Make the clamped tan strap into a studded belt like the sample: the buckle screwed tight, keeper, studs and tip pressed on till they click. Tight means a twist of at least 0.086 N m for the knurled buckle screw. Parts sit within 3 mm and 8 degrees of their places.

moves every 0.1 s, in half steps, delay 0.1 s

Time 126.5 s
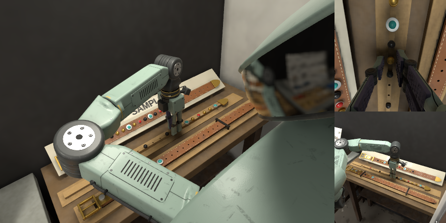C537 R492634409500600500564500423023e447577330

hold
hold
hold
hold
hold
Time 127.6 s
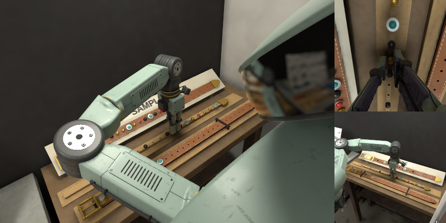C537 R492634409500600500564500423011e447577330

R492454467500492500500
R486462436498488499500
R482478409498484499500
R481490395500482500500
R480498391497482500500
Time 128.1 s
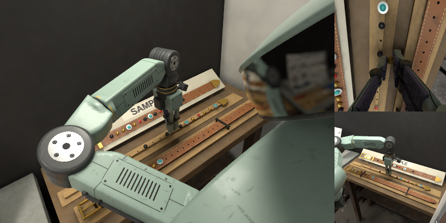C537 R490624397500600501570501429011e445572318

R480508399497482500500
R483518412497482500500
R489522441498484499500
R495524469498488499500
R498516490
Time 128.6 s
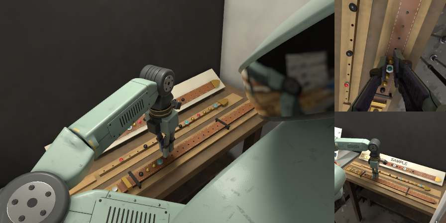C537 R486626373500600501580501440011e443573294

hold
R500500500
hold
hold
R500504500
R500510500
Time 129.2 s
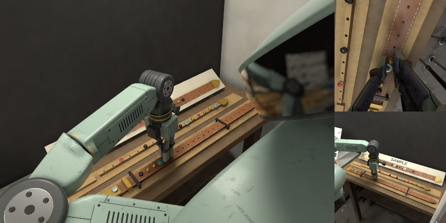C537 R485628372500600500582500442011e442573293

R500512500
R500510500
R500510500
R500512500
R500510500
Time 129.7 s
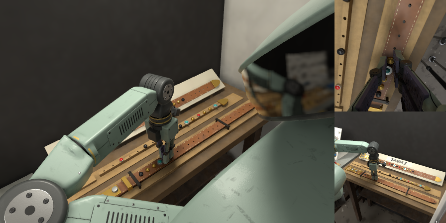C537 R485631372500600500582500442011e442574293

hold
R500502500
R500498500
R500496500
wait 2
R500498500500500500515
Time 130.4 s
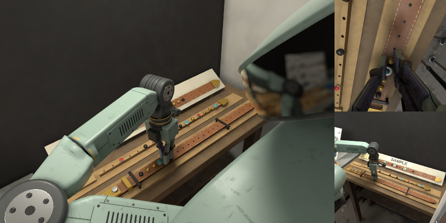C537 R485631372500600500582500442011e442575293

R500500500500500500508
hold
hold
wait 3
R500488500
R497476500500500500504
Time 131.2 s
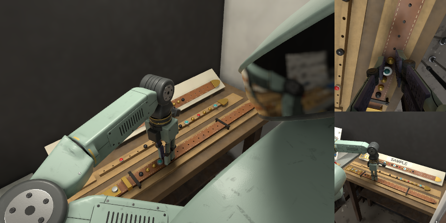C537 R485631372500600500582500442019e442574293

R480468502500502500500
R458468504500504500500
R430480506500506500500
R405490506500508500500
R394498507500508500500
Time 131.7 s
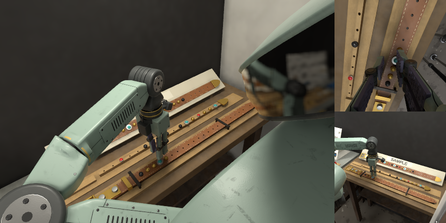C537 R480625373500600500581500441023e442574290

R391502508499508502500
R397508507499510502500
R414516506500510500500
R441522505502508501500
R472522502500504503500
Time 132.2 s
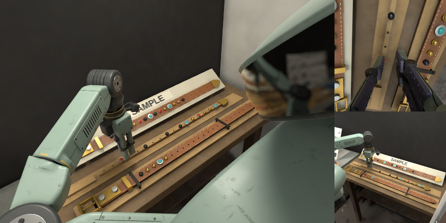C537 R453625374501600500576499434023e440581286

R492516501500502503500
hold
hold
hold
hold
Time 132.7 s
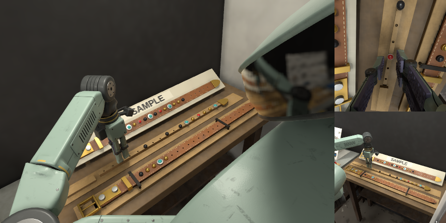C537 R448629375500600500574500432023e440583286

R499510502
R499520502
R500526500
R501522498
hold
R500504500
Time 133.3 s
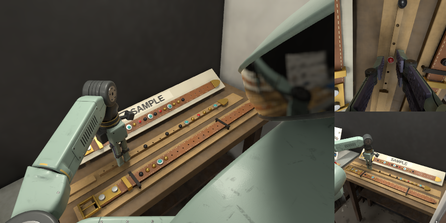C537 R448633375500600500574500432023e439585285

hold
R500500500500500500477
hold
hold
hold
hold
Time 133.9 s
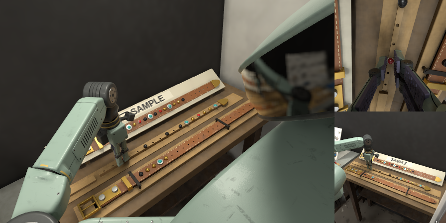C537 R448634375500600500574500432012e439585285

hold
hold
hold
hold
hold
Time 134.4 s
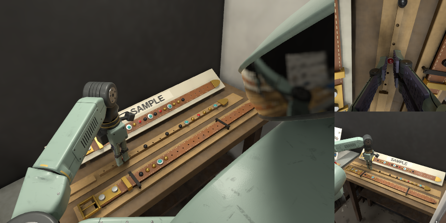C537 R448634375500600500574500432011e439585285

R500490500
R502478501
R512462502
R526454501
R554460501
R580472502
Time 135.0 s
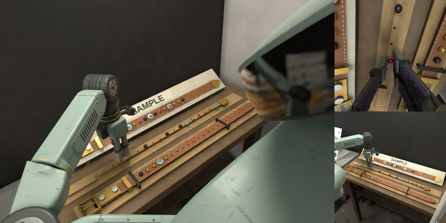C537 R450627375500600500574500432011e440582286

R598488502
R601496501
R602500503
R600502503
R591510501
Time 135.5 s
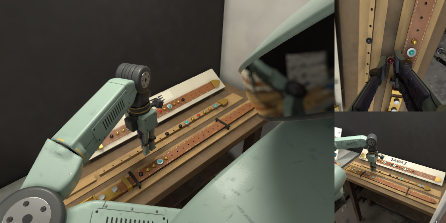C537 R471623375499600500574501432011e442575292

R575518501
R550522500
R526522501
R507514501
hold
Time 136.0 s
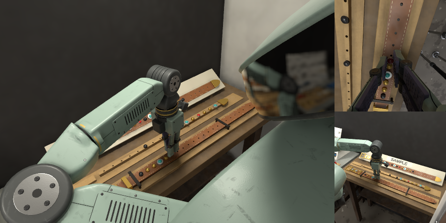C537 R490627376500600500574500432011e442573299

R500500500
hold
R500500500
R500504500
R500510500
R500512500
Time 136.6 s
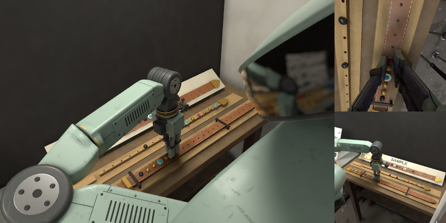C537 R490628376500600500574500432011e442574299

R500510500
R500510500
R500510500
R500510500
hold
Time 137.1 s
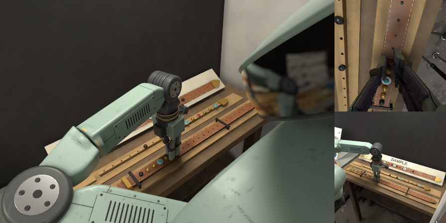C537 R490631376500600500574500432011e442575299

R500502500
R500498500
R500496500
hold
hold
R500498500500500500515
R500500500500500500507
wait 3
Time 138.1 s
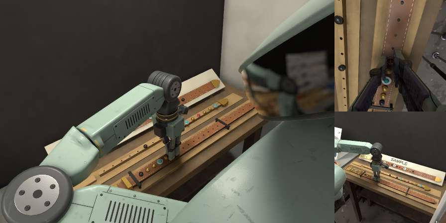C537 R490631376500600500574500432011e442575299

hold
hold
hold
R500488500
R497476503500500500504
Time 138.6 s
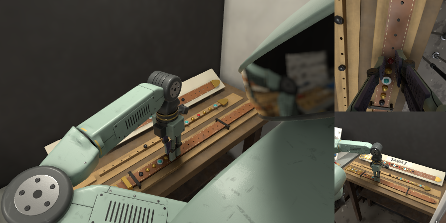C537 R490631376500600500574500432019e442575299

R483470511
R463472522
R438480536
R419492547
R413504550
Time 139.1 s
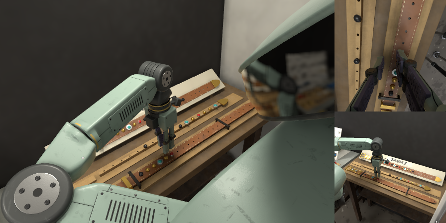C537 R483625380500600500574500432023e442574300

R423514545
R449520530
R473522516
R490516505
hold
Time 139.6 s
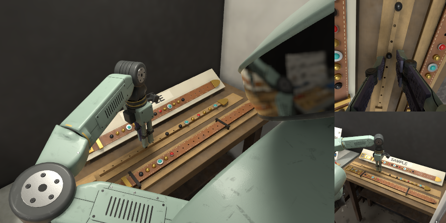C537 R467628389501600500574499432023e441578303

hold
hold
R502510501
R502520501
R500526500
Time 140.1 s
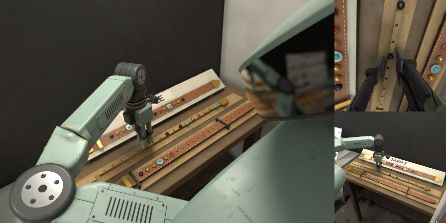C537 R467629389500600500574500432023e441578303

R500522500
R500514500
hold
hold
R500500500500500500477
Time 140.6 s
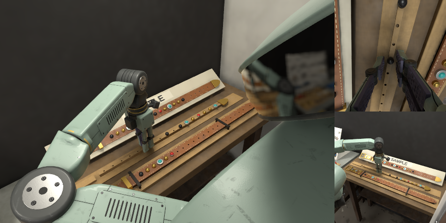C537 R467634389500600500574500432023e440580303

hold
hold
hold
hold
hold
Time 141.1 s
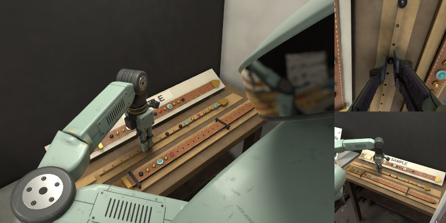C537 R467634389500600500574500432012e440580303

hold
hold
hold
hold
R500490500
R501478498
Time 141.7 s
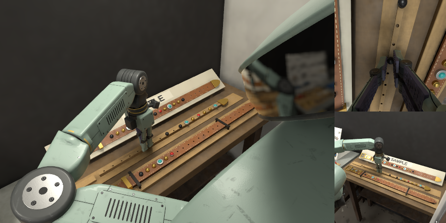C537 R467634389500600500574500432011e440580303

R508464496
R522456492
R545462483
R570474476
R584488472
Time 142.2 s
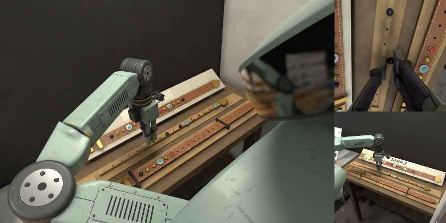C537 R473625387500600500574500432011e441576303

R588498470
R583508470
R568516476
R543520484
R522520492
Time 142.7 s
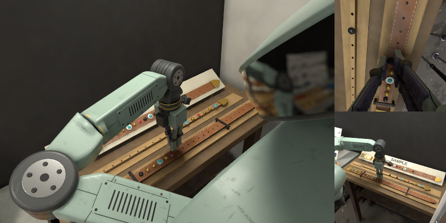C537 R493626380500600500574500432011e443571305

R507514498
hold
hold
hold
R500504500
R500510500
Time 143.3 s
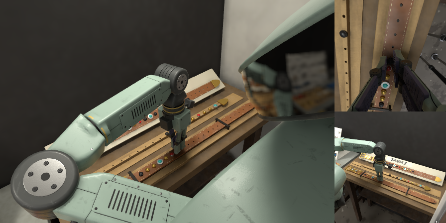C537 R495628379500600500574500432011e443572305

R500512500
R500510500
R500510500
R500512500
R500510500
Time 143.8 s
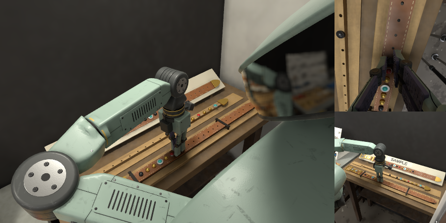C537 R495631379500600500574500432011e443573306

hold
R500502500
R500498500
R500496500
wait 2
R500498500500500500514
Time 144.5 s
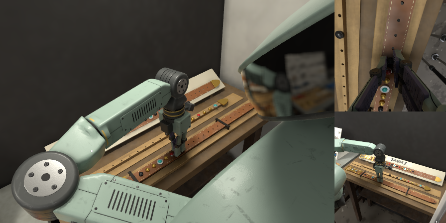C537 R495631379500600500574500432011e443573306

R500498500500500500508
R500500500
hold
hold
hold
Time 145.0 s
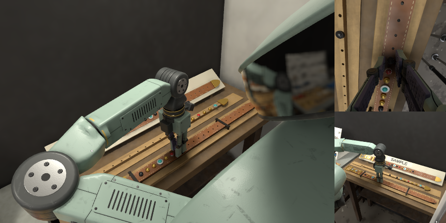C537 R495631379500600500574500432019e443573306

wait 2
R500488500
R500474503500500500512
R506466521500502500500
R512470544500506500500
R519478576500510500500e509516589
R525488597500512500500e515526609
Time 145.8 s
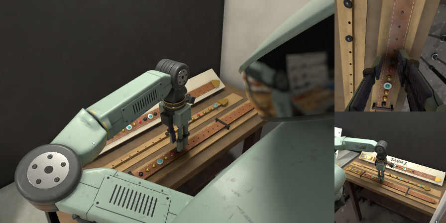C537 R496625384500600500572500431032e444571310

R529498608500512500500e528516613
R529502611502512501500e538504603
R527508601502512501500e538510592
R523516587502510501500e535512577
R515522560502508501500
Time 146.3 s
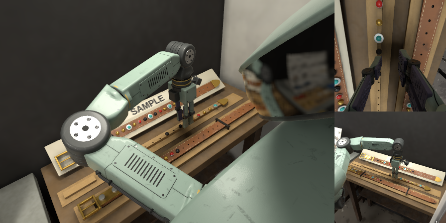C537 R503624410500600499565499424031e451575337

R507524532503508500500
R502516510
R500508503
hold
hold
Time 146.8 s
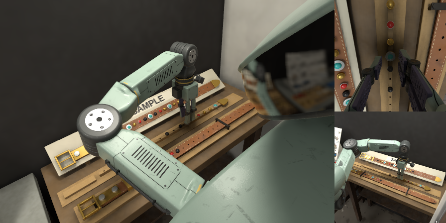C537 R505628418500600500560499420031e454577344

R500510500
R500520500
R500526500
R500522500
hold
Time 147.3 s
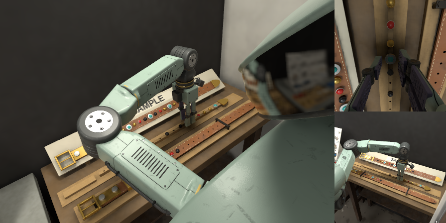C537 R505632418500600500561500420031e454579344

R500504500
hold
R500500500500500500469
hold
hold
hold
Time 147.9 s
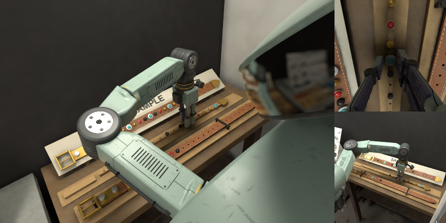C537 R505633418500600500561500420022e453580344

hold
hold
hold
hold
hold
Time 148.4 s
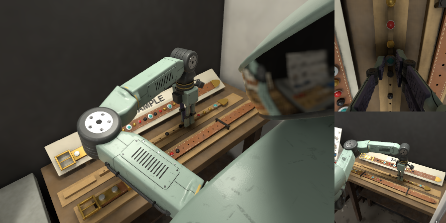C537 R505633418500600500561500420020e453580344

hold
R500488500
R500476497
R499460486
R495452469
R491460440
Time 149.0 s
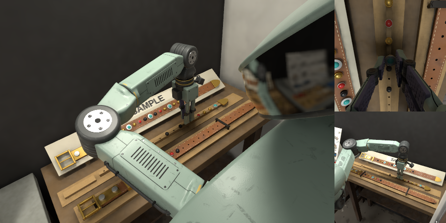C537 R505629417500600500560500420020e454578343

R486476412
R483490396
R484498395
R486508399
R489516414
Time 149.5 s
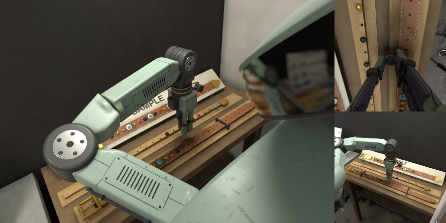C537 R501623393500600501561501420020e446574325

R492522444
R495524472
R498516490
R500506497
hold
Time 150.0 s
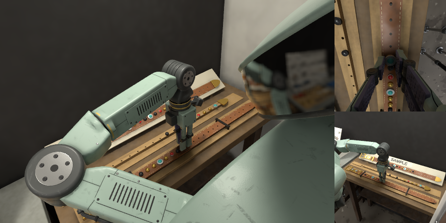C537 R500628383500600500561500420020e442577314

hold
R500506500
R500510500
R500512500
R500510500
R500510500
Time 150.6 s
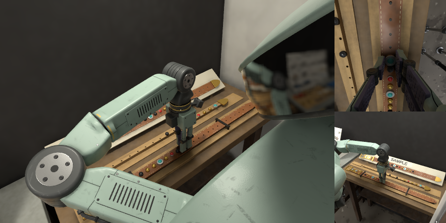C537 R500629383500600500561500420020e442578314

R500512500
R500510500
hold
R500502500
R500498500
R500496500
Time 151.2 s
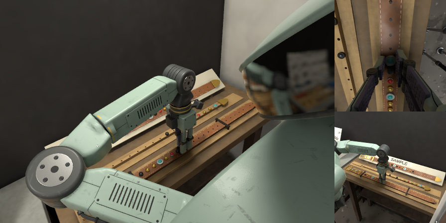C537 R500631383500600500561500420020e442579314

hold
hold
R500498500502500501515
R500500500502500501507
hold
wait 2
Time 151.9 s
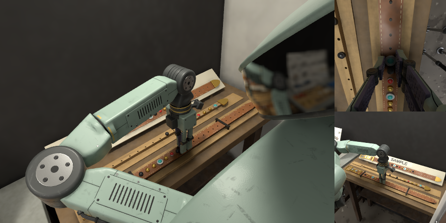C537 R500631383500600500561500420020e442578314

hold
hold
R500488500
R499478502500500500496
R490472515500494500500
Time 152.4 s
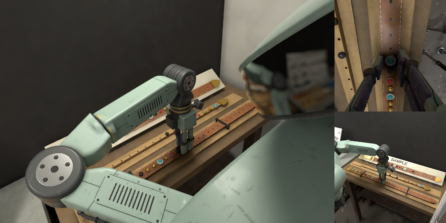C537 R500630383500600500561500420027e442578314

R479472532500488500500
R463480556500480500500
R452492572500474500500
R448506577500472500500
R452514569500472500500
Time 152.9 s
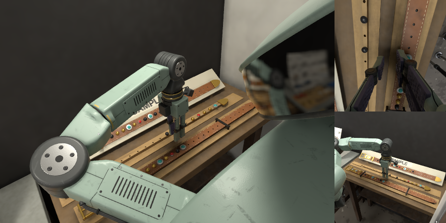C537 R494624391500600500568500427023e444575318

R468520547502478501500
R484520525502484501500
R495514509502492501500
hold
hold
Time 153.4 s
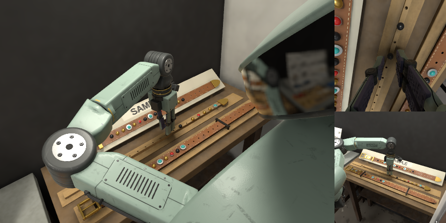C537 R486628404500600500582500442023e445576324

hold
R500510500
R500522500
R500526500
R500522500
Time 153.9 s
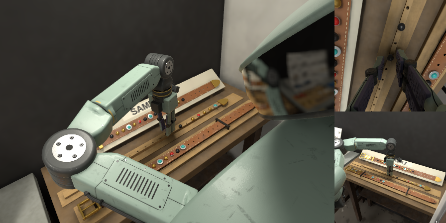C537 R486630404500600500582500442023e445577324

R500512500
hold
hold
R500500500500500500477
hold
hold
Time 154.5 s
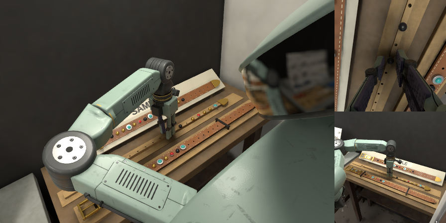C537 R486634404500600500582500442023e444578324

hold
hold
hold
hold
hold
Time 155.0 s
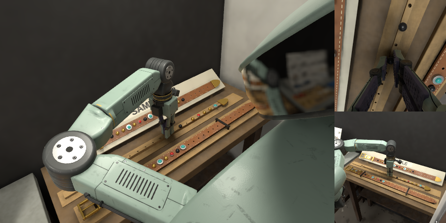C537 R486634404500600500582500442012e444578324

hold
hold
R500488500
R501474498
R512460489
R525454477
